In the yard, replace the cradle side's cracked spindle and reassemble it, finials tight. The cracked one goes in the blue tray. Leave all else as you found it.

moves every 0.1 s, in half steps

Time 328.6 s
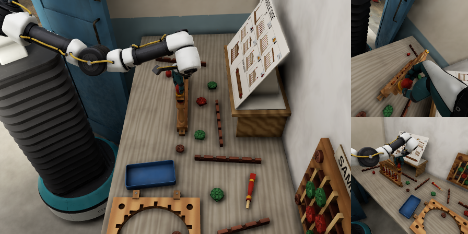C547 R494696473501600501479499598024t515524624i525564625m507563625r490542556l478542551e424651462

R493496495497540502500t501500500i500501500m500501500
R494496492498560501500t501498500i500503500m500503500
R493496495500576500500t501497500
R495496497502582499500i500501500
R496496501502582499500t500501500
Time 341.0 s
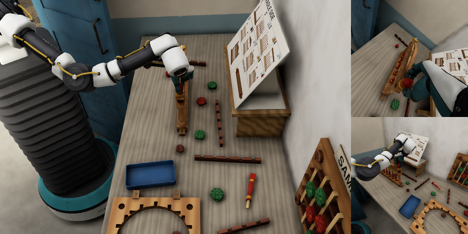C547 R493695472500600499523501597030t515524624i524569626m507569626r490543556l478541551e414657446

R496496501502582499500t500498500
R497496502502580499500m500499499
R498496504502578499500
R498496504502576499500i500498499
R498496504502576499500
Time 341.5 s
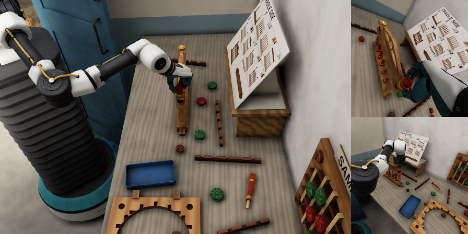C547 R493695471499600500576501565032t515523624i524570626m507569625r490543556l478541551e401650427

R498496504502576499500
R498496504500584500500
R497496502500594500500
R500496500499604498500
R500498500499612498500i499499500
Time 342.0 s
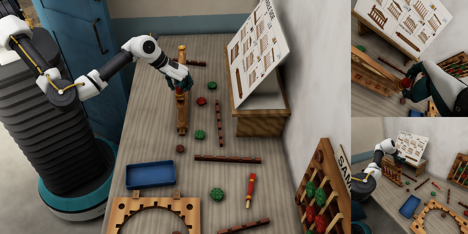C547 R493695471500600500598500482031t515523624i525569625m507569625r490543556l478541551e399666436

R500498503500616500500i500501500m500501500r500500501
R499498506498616501500r500498503l500499501
R498498507498616501500
R496500508500616503500t501502500i500501500
R497498505497584502500t501503500r500500502l501500501
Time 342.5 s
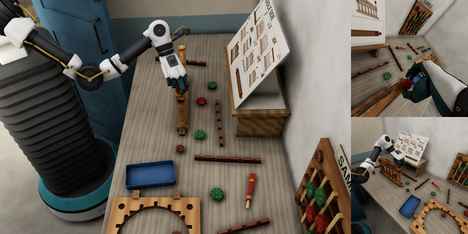C547 R493695472501600501537501407033t515522624i524570625m507570625r490541559l478540552e410679475

R497496502497538502500l501500501
Rl501499502
Rr500500501
hold
Ri499496500m500496500r500499506l500499506
